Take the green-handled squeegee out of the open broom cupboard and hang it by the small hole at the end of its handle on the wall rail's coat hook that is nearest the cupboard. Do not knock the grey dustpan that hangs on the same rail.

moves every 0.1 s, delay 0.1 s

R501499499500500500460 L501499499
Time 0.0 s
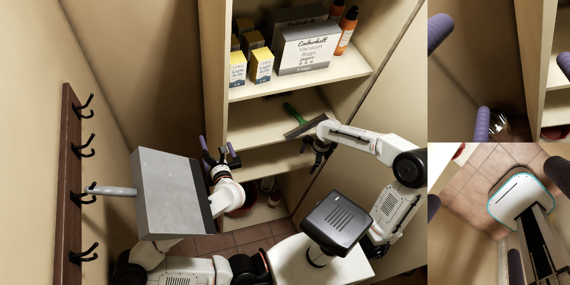C556 R611805429500600500597500524116e642685354 L492734406477529593597500524116e429749298

R499499498499501501460
R495498497497503503460
R489497495495506506460
R483495494493509508475
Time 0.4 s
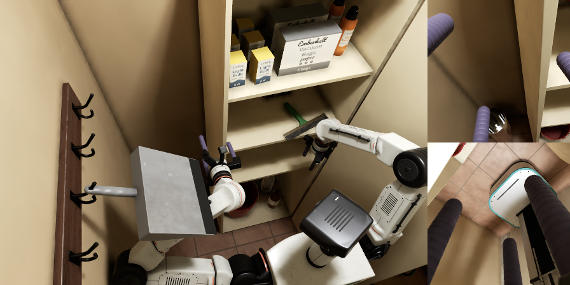C556 R608805428497600497598504520068e643685355 L492734406477529593597500524116e429749298

R478492491492511509500
R473489488492512509500
R467485485491512510500
R463482483491512510500
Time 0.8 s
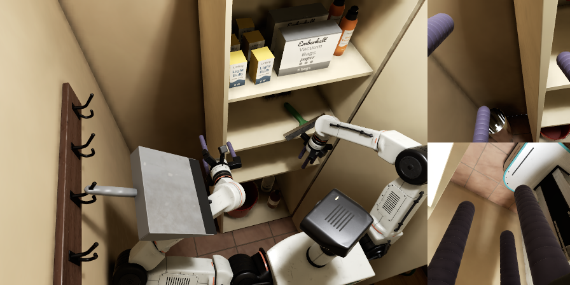C556 R597801424482598487598518502049e646686357 L492734406477529593597500524116e429749298

R461478484490512510500
R460473485490512510500
R462467489489512509500 L502499499
R466460494487511508500
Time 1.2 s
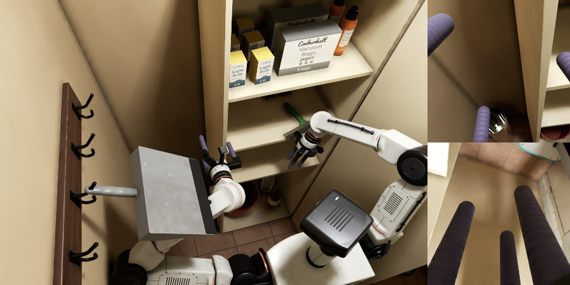C556 R580791417466591478593530481049e647686357 L492734406477529593597500524116e429749298

R477457504487511507500
R490458514488512507500
R504465522492513508500
R515476528498515508500
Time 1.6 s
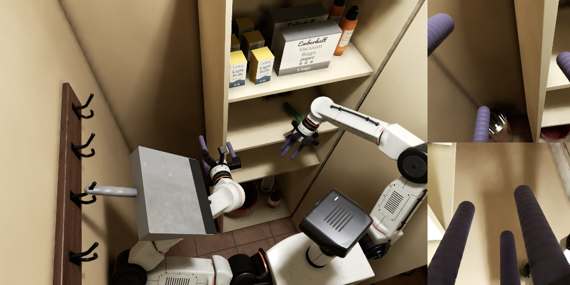C556 R571773421452582470584534459049e649687360 L492734406477529593597500524116e429749298

R521486533504516507500
R521493538508515505500
R519497542511514503500
R517499546513514501500
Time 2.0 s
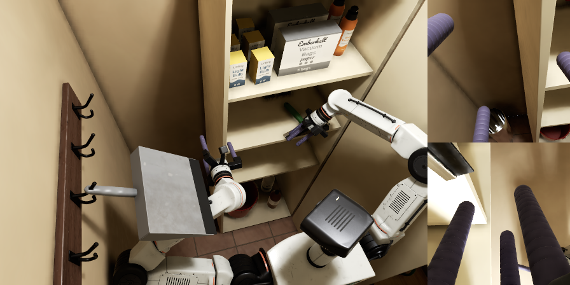C556 R579767437440579488570545444049e656689359 L493733406477529593597500524116e429749298

R515501547513513499500
R514502547514513497500
R514503547514513496500
R513504545513513495500
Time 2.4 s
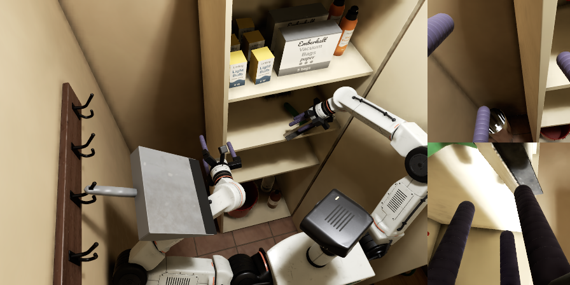C556 R585768458441580515559555441049e654688359 L492734406477529593597500524116e429749298

R510505540512513494500
R507506533510512494500
R505506525507510496500
R504505517505508497500
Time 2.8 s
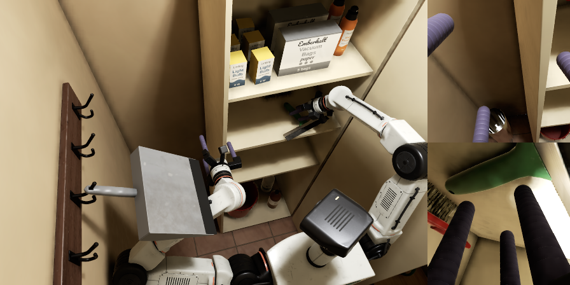C556 R589771474452580536552559439049e645687361 L492734406477529593597500524116e429749298

R503503509503505497500
hold
hold
hold
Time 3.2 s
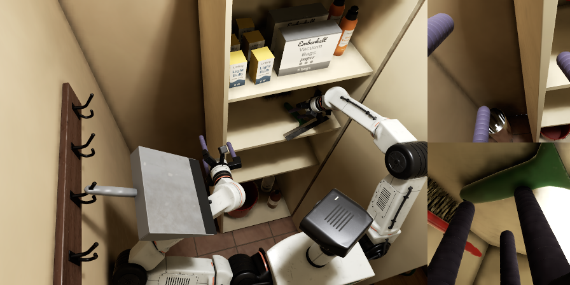C556 R590772478456580541551560438049e640687361 L492734406477529593597500524116e429749298

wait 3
R502499499
hold
R502499498
hold
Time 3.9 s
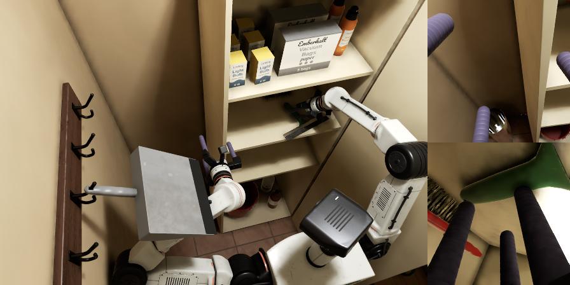C556 R590772478457580541551560438049e640687361 L492734406477529593597500524116e429749298

hold
R502499501500503499500
R503500503500505498500
R501503506500507497500
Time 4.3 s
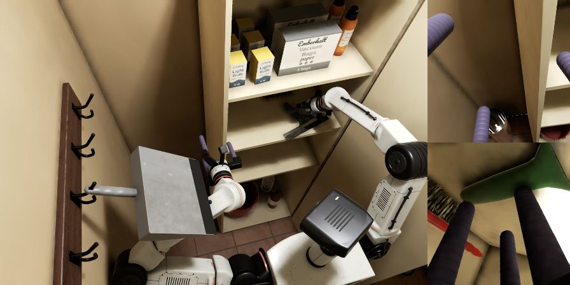C556 R590772478457580542550560437049e639687361 L492734406477529593597500524116e429749298

R499507508500508497500
R498510509500508497500
R499511509500508497500
R500507507501506498500
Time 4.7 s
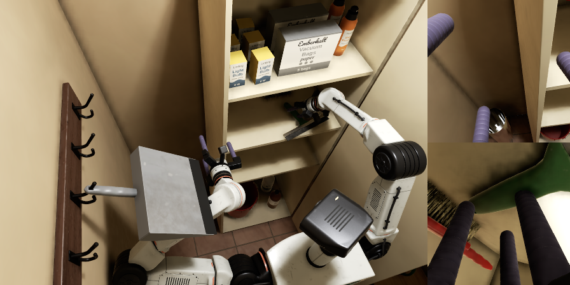C556 R590775482466582546545557431049e629688362 L492734406477529593597500524116e429749298

R501504504501504498500
R502502501
R501499500500501500500
hold
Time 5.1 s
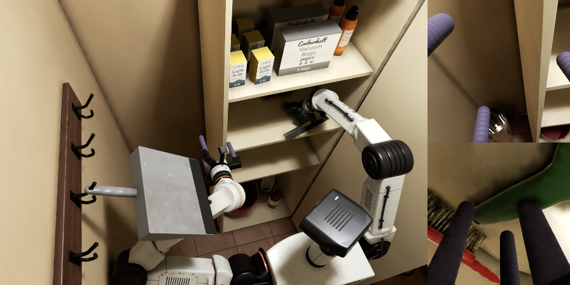C556 R589778484472583548542556429049e623689363 L492734406477529593597500524116e429749298

R502499499
R502500499500500500460
R502499499500500500460
R501499499500500500460
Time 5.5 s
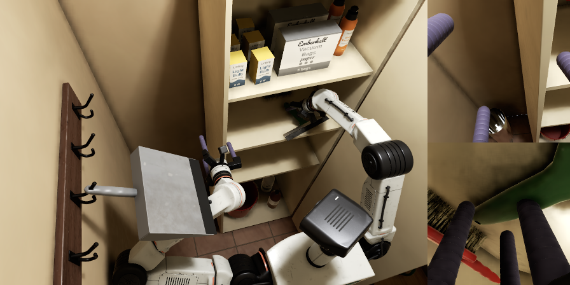C556 R589778484472583548542556428049e623689363 L492734406477529593597500524116e429749298

R501499499500500500464
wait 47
R502497499
R502494499
R502491499
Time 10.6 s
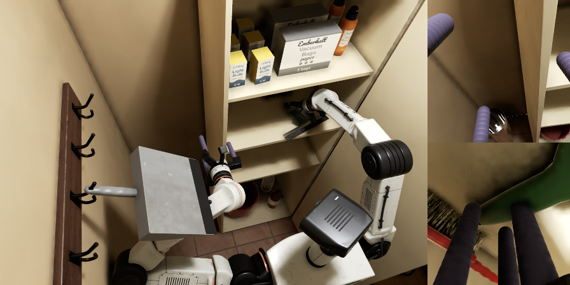C556 R589777484472583548542556428036e623689363 L492734406477529593597500524116e429749298

R501490498
R501493498
hold
hold
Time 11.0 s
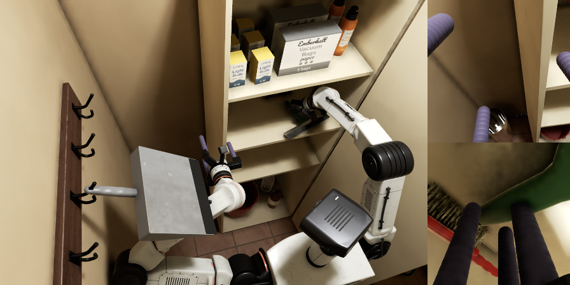C556 R589774484472583548542556428036e622688361 L492734406477529593597500524116e429749298

R502499500
hold
hold
hold
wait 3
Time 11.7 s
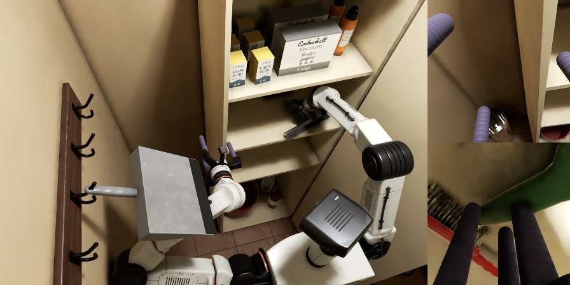C556 R589774484472583548542556428036e623688362 L492734406477529593597500524116e429749298

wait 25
R492499497500497500500
R481499494500494500500
R471499492500492500500
R464498491500490500500
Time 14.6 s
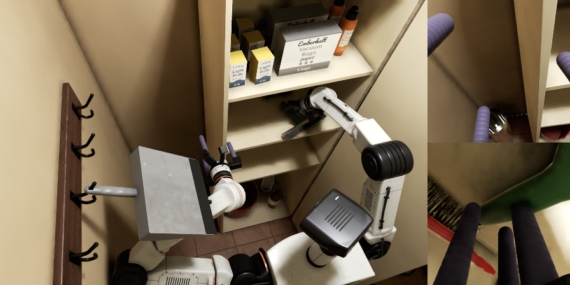C556 R583774483469583547546556431036e622688362 L492734406477529593597500524116e429749298

R458499489500488500500e492504507
R455499488500486501500e492505509
R454499487500486501500e493506511
R454499487500486501500
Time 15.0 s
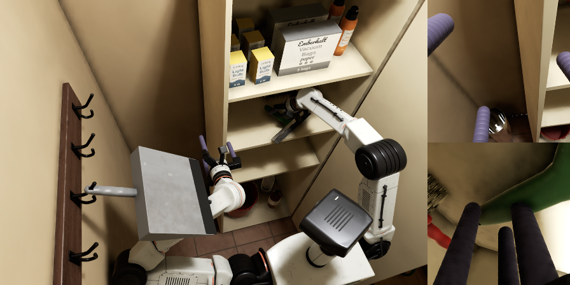C556 R564774479461583540558556441036e619690364 L492734406477529593597500524116e429749298

R454499487500486501500
R455500488500486500500
R460502489500488500500
R468503490500490501500
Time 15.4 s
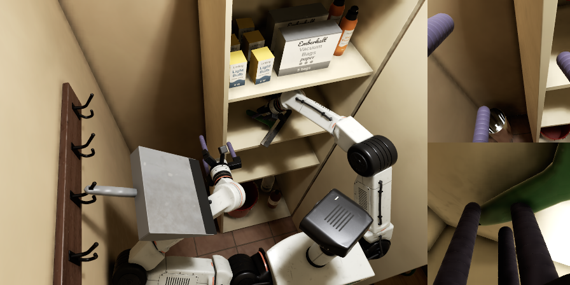C556 R543775474454583531569556454036e616693368 L492734406477529593597500524116e429749298

R477503492500493501500
R486502494500495500500
R494502496
R500502498
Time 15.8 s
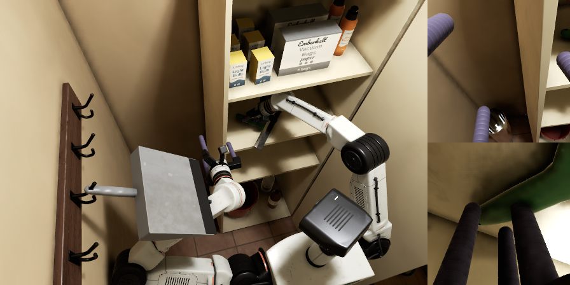C556 R533777471451583526573556461036e613695372 L492734406477529593597500524116e429749298

R502501499
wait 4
R502498499
hold
hold
hold
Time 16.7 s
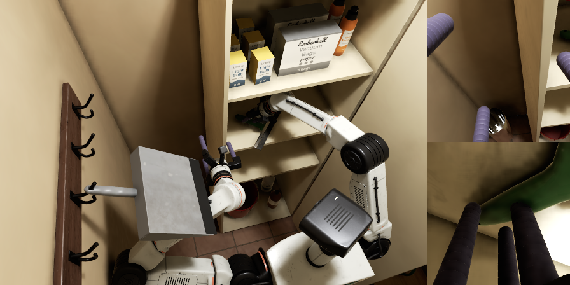C556 R533777471451583526573556461036e613696372 L492734406477529593597500524116e429749298

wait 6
R502498499500500500513
hold
hold
hold
hold
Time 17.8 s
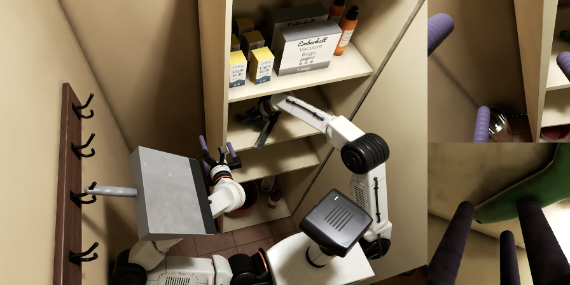C556 R533777471451583526573556461049e613696372 L492734406477529593597500524116e429749298

R503496499500501501500
R507491500501502502500
R515486503502506502500
R524484507503510503500
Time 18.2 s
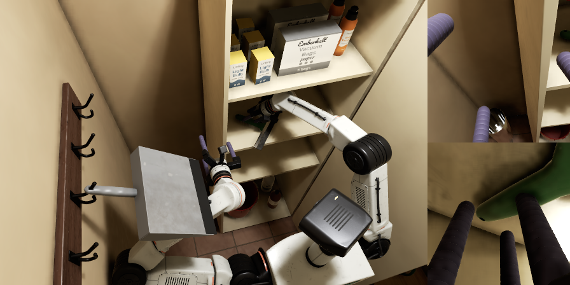C556 R535775472450582529571557460050e614695371 L492734406477529593597500524116e429749298

R534485511503513503500
R543489515503515503500
R547493517504516503500
R548495516503515503500
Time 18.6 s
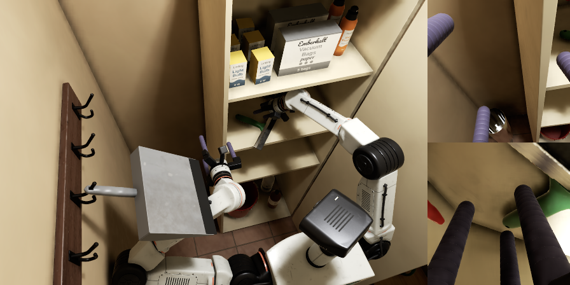C556 R551769477454578542559563449050e618690365 L492733406477529593597500524116e429749298

R548495514503514502500
R549495513502514502500
R550497510502515503500
R550499508502515503500
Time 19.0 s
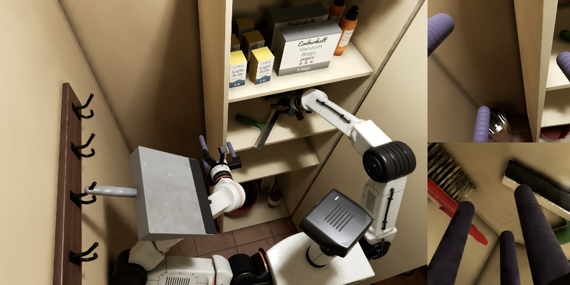C556 R572768484461574554544567440050e623688360 L492734406477529593597500524116e429749298

R550501506501514503500
R551502504501514503500
R548502503501514503500
R544502502501513503500
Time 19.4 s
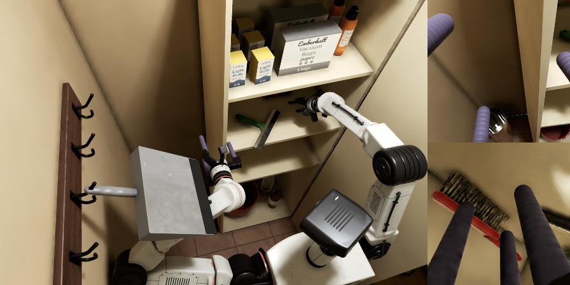C556 R593769486470571563526570433050e628686357 L492734406477529593597500524116e429749298

R537501502501511503500
R530500501501509503500
R520500500501506502500
hold
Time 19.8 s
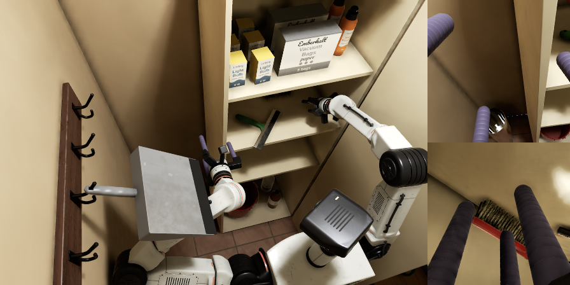C556 R608769487477569568512572432050e632685354 L492734406477529593597500524116e429749298

hold
hold
R501499499
L503500500500500500460
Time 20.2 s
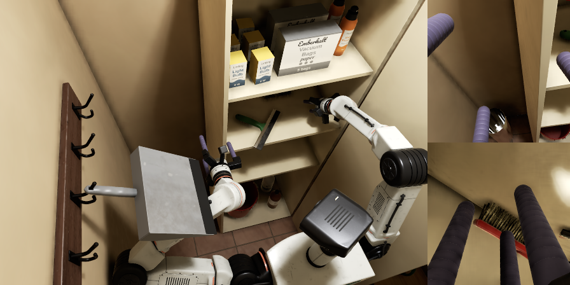C556 R609769487477569569512572432050e632685354 L492734406477529593597500524116e429749298

L508507505499500498460
L514515510497500496460
L521523515495501494460
L528528518494502491472
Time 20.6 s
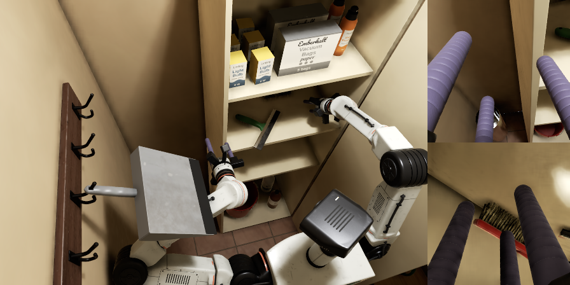C556 R609769487477569569512572432050e632685354 L495737408478532592597497524077e430747301

L535528517493504488500
L540525514492506487500
L542518509492508487500
L541511506493510486500
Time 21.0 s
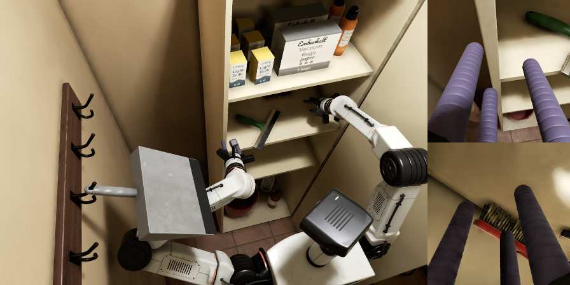C556 R609769488477569569512572432050e632685354 L511751417492546588596482519049e432742313

L538505505493511486500
L536501507493512487500
L535500516493512488500e505507526
L533502527493511489500
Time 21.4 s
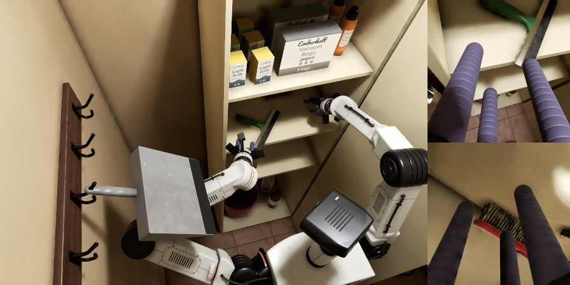C556 R609769487477569569512572432050e632685354 L528753420515555582593464507049e434742322

L528505539494509491500
L521507546494506494500
L517510548495503498500
L515511548496501500500
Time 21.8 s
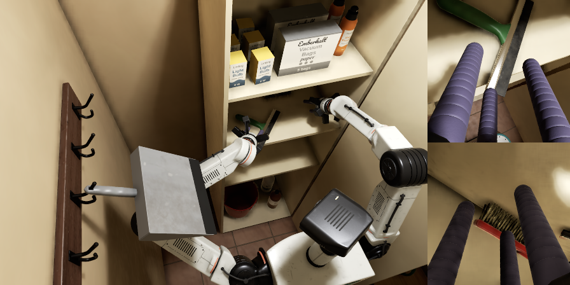C556 R609769488477569569512572432050e632685354 L539757439530561573589454502049e440743338

L514511547497500502500
L514512548498498504500
L516514547498497506500
L517514546497496507500
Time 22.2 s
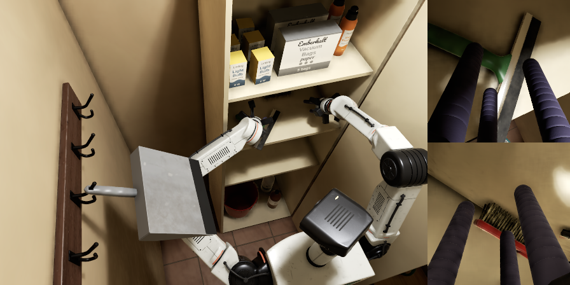C556 R609769487477569569512572432050e632685354 L545763460526567569591458506049e451741354

L517513543497494510500
L516512539498493512500
L513510531498492514500
L508506523497490515500
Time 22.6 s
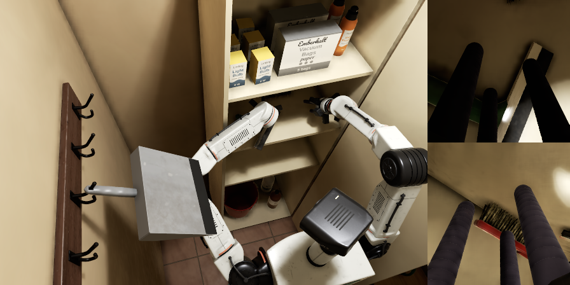C556 R609769488477569569512572432050e632685354 L553770479510574567595473516049e471736369

L501500512497490515500
L495496501496490515500
L487492492496489514500
L483491486496488514500
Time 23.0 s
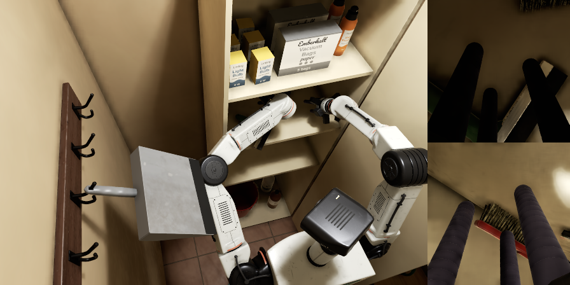C556 R610769488477569569512572432050e632685353 L553771483483577561595496531049e491727375

L481492484495489512500
L481495484494491509500
L484497487495492506500
L488499490496494504500
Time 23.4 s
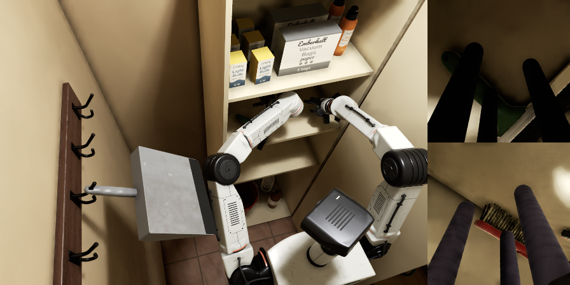C556 R610769487477569569512572432050e632685354 L546769477464577552589512543049e501720373

L493499493498497503500
hold
L499499498
hold
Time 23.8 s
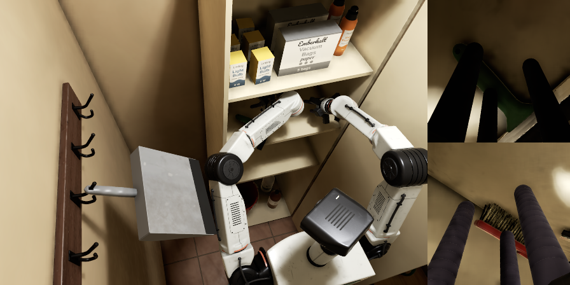C556 R609770488477569569512572432050e632685354 L543769475458577548586518547049e503718372

hold
hold
L498499498
L498499497
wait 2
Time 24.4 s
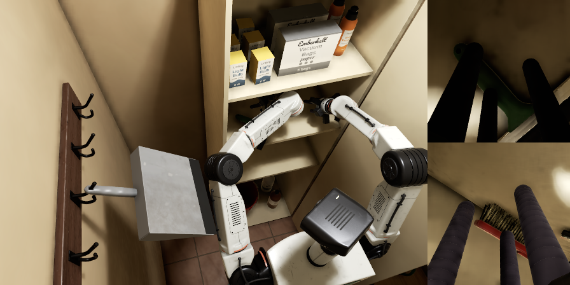C556 R609769488477569569512572432050e632685354 L543769475458577548586518547049e503718372

hold
L494501497498497501500
L489502495497495502500
L487503494496494501500
L486505493495493501500
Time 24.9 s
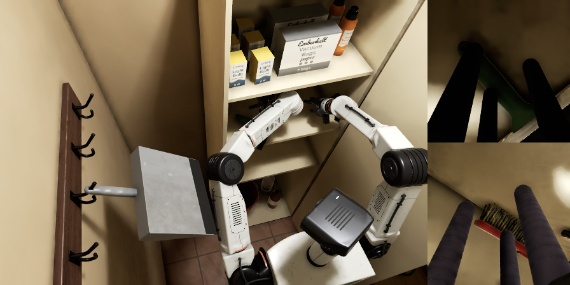C556 R609769488477569569512572432050e632685354 L541769474455578544584520550049e504718372

L486509493494493500500
L488512493493493500500
L489513495494495500500
L493512496496496499500
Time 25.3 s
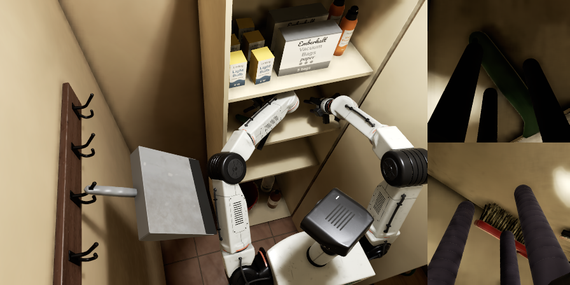C556 R609769488477569569512572432050e632685354 L535773472451581532578526557049e506719373

L494509497497497499500
L496506497
hold
L499500498
